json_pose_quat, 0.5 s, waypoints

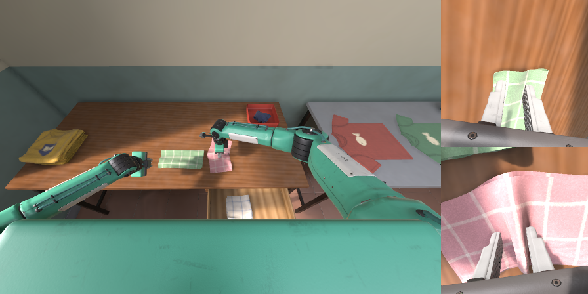R 604 6 807, 0 0 -100, 100 -2 0, 30. L 506 367 865, 53 0 -85, 85 0 53, 22. Base. Head 0 54. Camera 128 2 1538, 58 0 -81, 0 -100 0
{"right": {"position": [0.604, 0.006, 0.807], "rotation": [0.001, -0.716, -0.698, 0.001], "gripper": 0.030}, "left": {"position": [0.506, 0.367, 0.865], "rotation": [0.195, 0.680, 0.680, 0.192], "gripper": 0.022}, "base": [0.000, 0.000, 0.000], "head": [0.001, 0.948]}

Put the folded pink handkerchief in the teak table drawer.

{"right": {"position": [0.604, 0.008, 0.799], "rotation": [0.002, -0.716, -0.698, 0.000]}}
